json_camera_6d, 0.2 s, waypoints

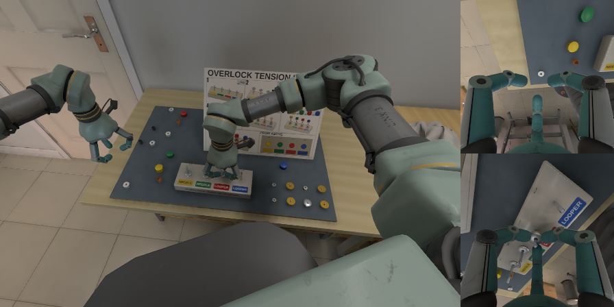R -22 66 707, -1 62 78, -13 78 -62, 19, tips 0 -20 133, 14 8 132, -15 9 133. L -361 -6 673, 0 62 79, 95 -25 20, 36, tips 0 26 133, 23 -13 133, -23 -13 133. Base. Head -18 51. Camera 665, 0 -62 -79
{"right": {"position": [-0.022, 0.066, 0.707], "rotation": [0.991, 0.106, -0.077, -0.131, 0.777, -0.616], "gripper": 0.019, "thumb": [0.000, -0.020, 0.133], "index": [0.014, 0.008, 0.132], "middle": [-0.015, 0.009, 0.133]}, "left": {"position": [-0.361, -0.006, 0.673], "rotation": [-0.316, -0.747, 0.584, 0.949, -0.249, 0.195], "gripper": 0.036, "thumb": [0.000, 0.026, 0.133], "index": [0.023, -0.013, 0.133], "middle": [-0.023, -0.013, 0.133]}, "base": [0.000, 0.000, 0.000], "head": [-0.321, 0.898]}

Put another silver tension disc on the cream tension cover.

{"right": {"position": [-0.023, 0.079, 0.722], "rotation": [0.991, 0.107, -0.077, -0.131, 0.777, -0.616], "gripper": 0.005, "thumb": [0.000, -0.016, 0.131], "index": [0.010, 0.005, 0.130], "middle": [-0.012, 0.006, 0.131]}, "left": {"position": [-0.362, -0.006, 0.673], "rotation": [-0.316, -0.747, 0.585, 0.949, -0.248, 0.196], "gripper": 0.036, "thumb": [0.000, 0.027, 0.133], "index": [0.023, -0.013, 0.133], "middle": [-0.023, -0.013, 0.133]}, "base": [0.000, 0.000, 0.000], "head": [-0.321, 0.898]}
